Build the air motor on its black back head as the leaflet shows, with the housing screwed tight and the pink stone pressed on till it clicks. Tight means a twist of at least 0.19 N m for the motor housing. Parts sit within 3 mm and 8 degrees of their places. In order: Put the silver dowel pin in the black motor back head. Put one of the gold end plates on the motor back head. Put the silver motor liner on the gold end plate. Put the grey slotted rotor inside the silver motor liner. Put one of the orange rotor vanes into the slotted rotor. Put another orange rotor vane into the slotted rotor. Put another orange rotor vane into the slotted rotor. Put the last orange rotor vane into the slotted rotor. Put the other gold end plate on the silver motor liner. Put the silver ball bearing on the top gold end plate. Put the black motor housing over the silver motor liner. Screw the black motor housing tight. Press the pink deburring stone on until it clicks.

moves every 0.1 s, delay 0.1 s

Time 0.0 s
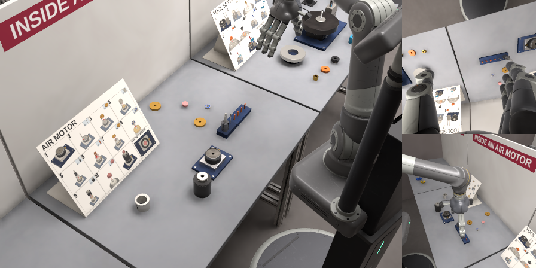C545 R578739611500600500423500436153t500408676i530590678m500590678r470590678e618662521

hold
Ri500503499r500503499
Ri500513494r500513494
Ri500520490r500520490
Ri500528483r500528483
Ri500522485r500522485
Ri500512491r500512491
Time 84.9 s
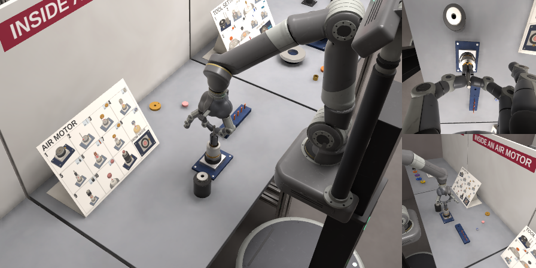C545 R514783534496600503417495556004t500484657i530595676m500512660r470603674e597659513

hold
hold
hold
hold
hold
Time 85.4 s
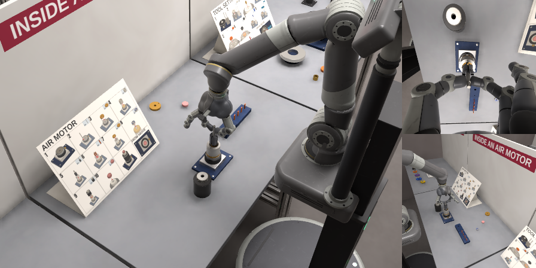C545 R514783534496600503417495556004t500484657i530595676m500512660r470603674e597659513

hold
R501502501
R501505502499499500500
R501506501
R500506500
R500508499
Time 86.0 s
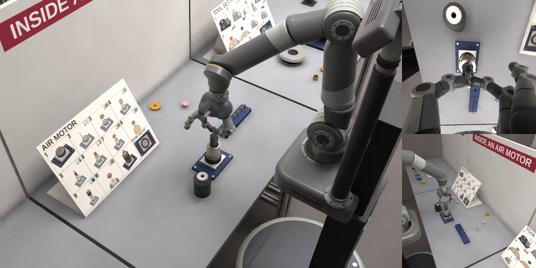C545 R514785534496600502417496556004t500484657i530595676m500512660r470603674e596659514

R500509500
R499509500
R499509499
R500507499
R500505500
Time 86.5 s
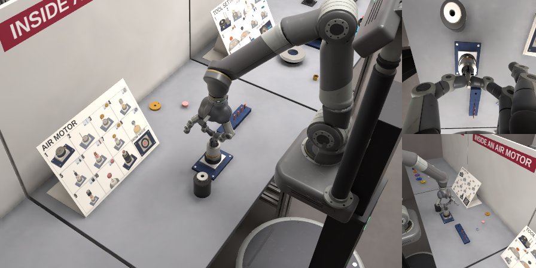C545 R514791534496600502417496556004t500484657i530595676m500512660r470603674e592660516

R501503500
R500503500
hold
hold
R501499500
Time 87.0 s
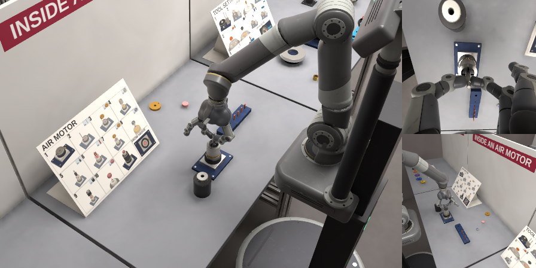C545 R514793534496600502417495556004t500484657i530595676m500512660r470603674e591660517

hold
hold
hold
R500503500
R500506500
R500506500
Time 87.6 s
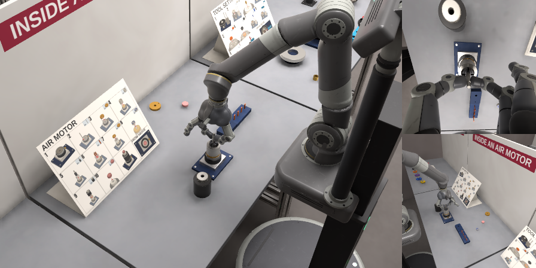C545 R514794534496600502417495556004t500484657i530595676m500512660r470603674e590660517

R500505500
hold
hold
hold
Rt500506497m500489494r500504497
Rt500502499m500496498r500502499
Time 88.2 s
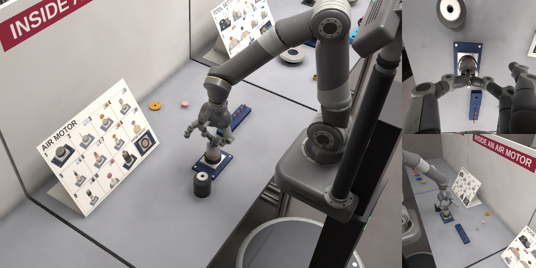C545 R514796534496600502417495556005t500484658i530595676m500512660r470602674e589660518

Rt500499500m500501500r500501500
R500497500t500498500m500502500
R500491500t500497500m500503500
R501484500t500496500m500503499r500499500
R501479501t500496500i500505497m500504500r500504498
R502478504t500498500i500515492m500503500r500513492
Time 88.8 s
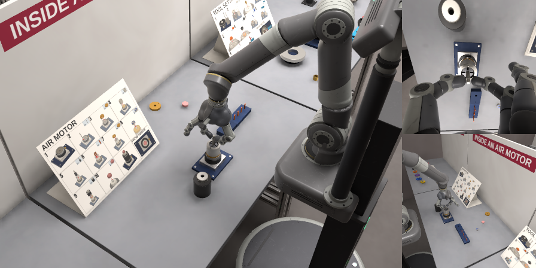C545 R514791534495600502417495556012t500480658i530595676m500516660r470602674e594660515

R507481518500500499500i500520488r500515490
R513486533i500517489r500515488
R517497543499500498500i500513491r500510492
R519506548i500509494
R519513549i500506496r500505496
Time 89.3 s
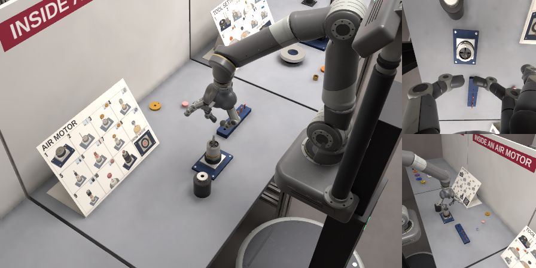C545 R519784547496600501417496555016t500479658i530616663m500518660r470618663e597659515

R519517548500501499500i500505496r500505496
R519520546r500505496
R518523545
R517525544501500499500
R517528541
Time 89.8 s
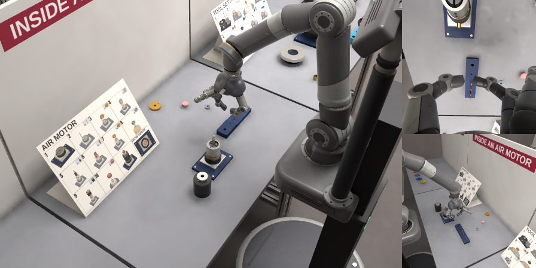C545 R531795575498600500417498556016t500479658i530624657m500518660r470623658e588662528

R514530534500500499500r500501499e486511532
R510530526
R506524516
R502516506501500500500
R500507501
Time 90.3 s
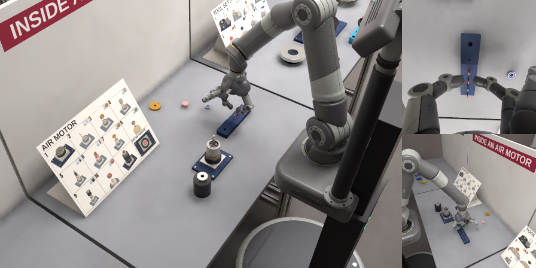C545 R537810590500600499417500556016t500479658i530624657m500518660r470625657e582667542

hold
R500500500
hold
hold
hold
R500507500500499500500t500501500
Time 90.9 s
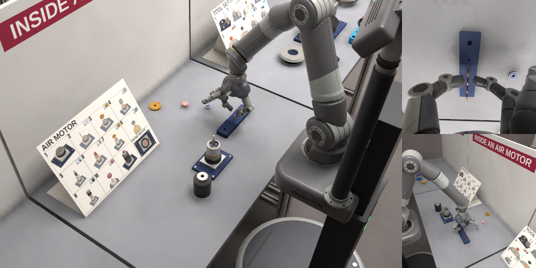C545 R537811590500600500417500556016t500479658i530624657m500518660r470625657e581667542

R500514500500498500500
R500515500
R500512500t500501500
R500507499
R500502500
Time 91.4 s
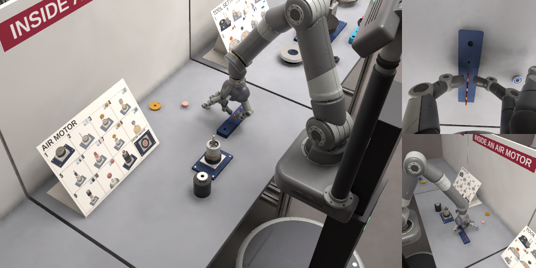C545 R537817590500600500416500555015t500480658i530625657m500518660r470625657e578670546

hold
hold
Rt500505500m500495500
R501500500
Rm500495500
Rt500504500m500494500
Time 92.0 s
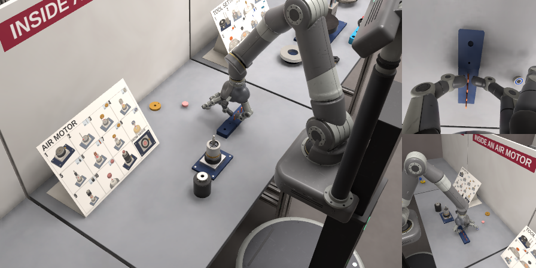C545 R537817590500600500416500554006t500484658i530625657m500514660r470625657e578670546

Rt500503500m500494500
Rt500504500m500494500
Rt500504500
Rt500504500
Rt500500499i500499501m500497498r500499501
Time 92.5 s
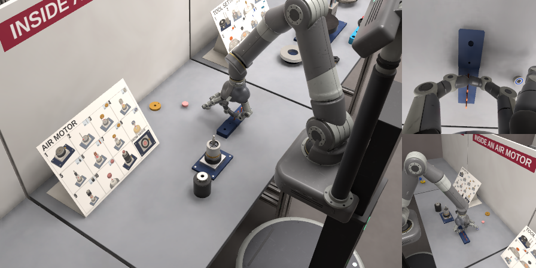C545 R537817590500600500416500554000t500488658i530625657m500508661r470625657e578670546

Rt500501498i500496503m500494496r500495504
Ri500494505r500493506
Rt500503498i500493506m500494497r500493506
Ri500492506r500492506
Rt500504498i500492506m500494497r500492506
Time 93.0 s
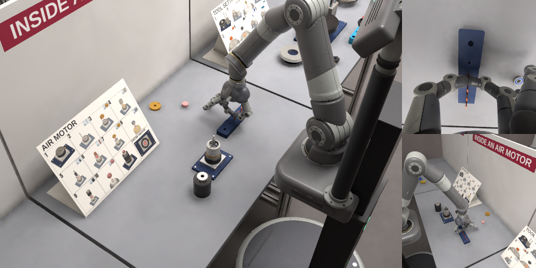C545 R537817590500600500416500554000t500487658i530617663m500507660r470617664e578670546

Rt500505498i500492506m500493497r500492506
Rt500505497i500492505m500492496r500492505
R500501500i500492505r500493505e505501506
Re509501510
Ri500493504r500495503e510501510
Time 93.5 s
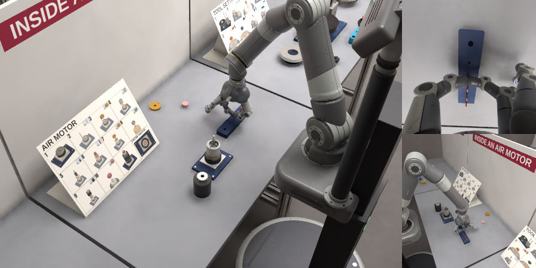C545 R537817590500600500416500554000t500487658i530605671m500507660r470606671e581670548

Ri500494503r500499500e510502510
Re510502510
Ri500496502r500499501e510502510
Ri500496502r500495502e510502510
Ri500496502r500496502e510503511
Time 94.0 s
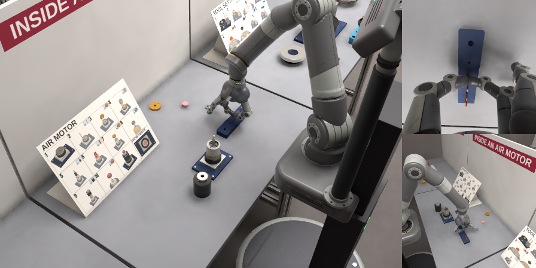C545 R537817590500600500416500554000t500487658i530598675m500507660r470603673e586671553

Rr500499500e511503511
Rr500497501e511504511
Re511504511
Re512505512
Ri500499500r500496501e512505512
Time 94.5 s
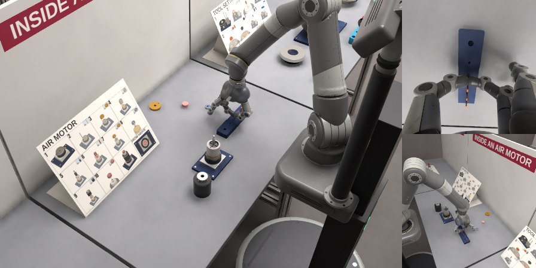C545 R537817590500600500416500554000t500487658i530596676m500507660r470597675e592672558

Re512505512
Re513506513
Re513506512
R500498500
R500494500
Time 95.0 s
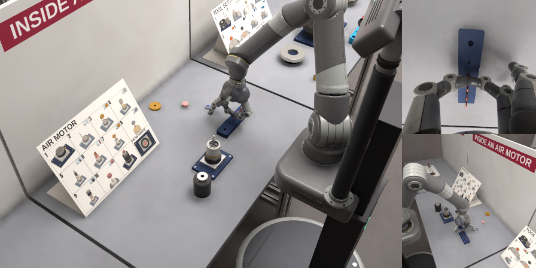C545 R537817590500600500416500554000t500487658i530595676m500507660r470594676e598675563

R499487499500496500500
R499480499500491500500e510493491
R499473497500481500500e514492488
R498468494500470500500e515490484
R496467489500465500500e513490482
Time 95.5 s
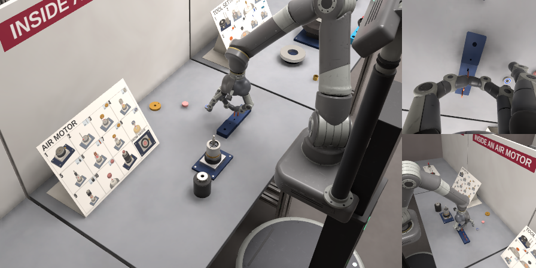C545 R536804589499600501404499528000t500487658i530595676m500507660r470594676e604670557

R494468484500464499500e511490481
R493470480500464499500e510491481
R492471477500464500500
R491473474499463500500
R490476472499463499500
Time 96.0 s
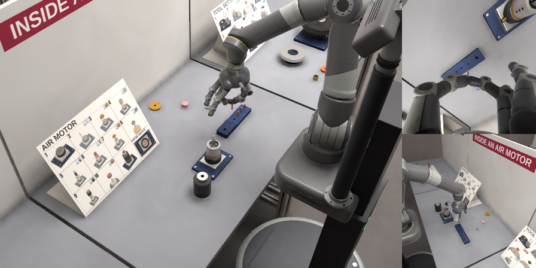C545 R532788577499600501409499459000t500487658i530595676m500507660r470594676e610665545

R488479470499464499500e509499495
R488480468499464500500e511501502
R488482468499463500500e510503507
R488485468500464500500e507505512
R488488468500464500500e504506515
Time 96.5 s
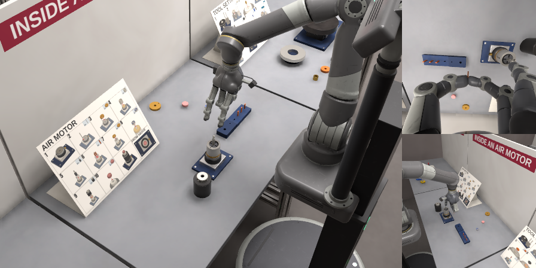C545 R526777560499600501457500410000t500487658i530595676m500507660r470594676e614665545

R489490469499464500500e500507517
R489493471499464500500e497508517
R490496473499464500500e493508517
R491499475499464500500
R492501477500464500500
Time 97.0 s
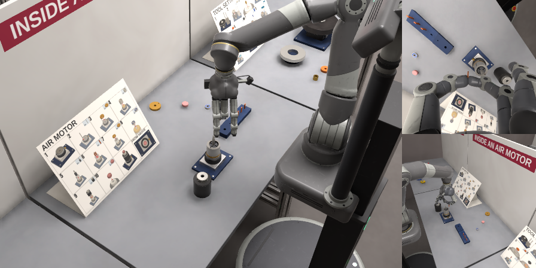C545 R520774544499600499526500403000t500487658i530595676m500507660r470594676e612669555

R493505482500464500500
R494508485499465500500
R496511490499467500500
R498513494499470500500m500493497
R499520497500481501500
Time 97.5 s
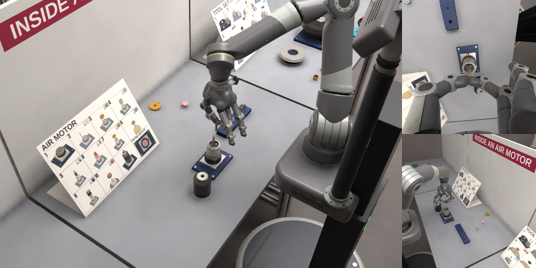C545 R517779537500600498579499439000t500487658i530595676m500507660r470594676e606675565

R500526500
R501524500500499500500
R500517500
R500509500
hold
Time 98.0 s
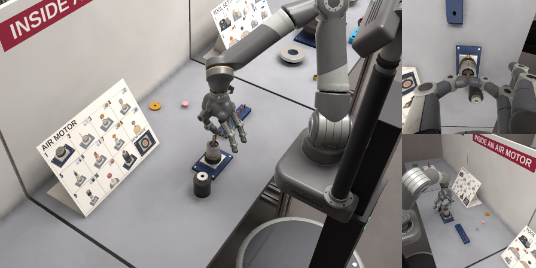C545 R517790537500600499583499444000t500487658i530595676m500506661r470594676e601678568

hold
hold
R500501500499500500500
R500502500498500501500
hold
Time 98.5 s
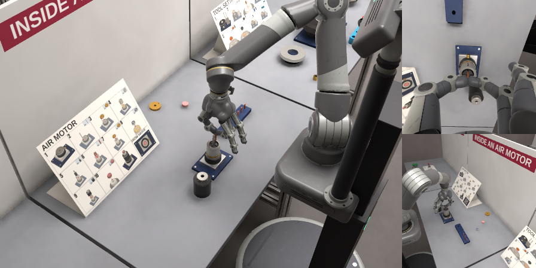C545 R517790537500600498583499444000t500487658i530595676m500506661r470594676e601678568

R501501500499500501500
R500503499
R500505500
R500505500
R500504500
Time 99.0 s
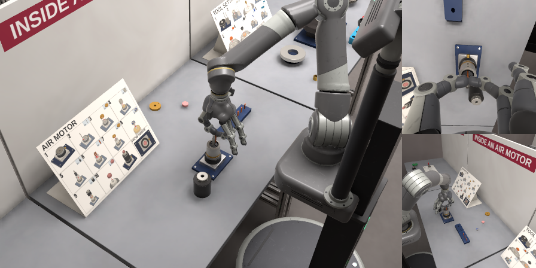C545 R517792537499600496583499444000t500487658i530595676m500506661r470594676e602679570

hold
hold
hold
R500505500
R500509500
R500511500
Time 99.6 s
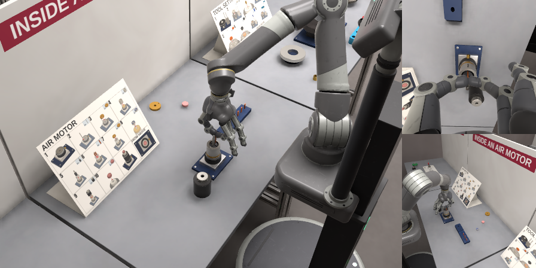C545 R517794537499600496583499444000t500487658i530595676m500506661r470594676e600679571

R501511500
R500510499
R500508499
R500505500
hold
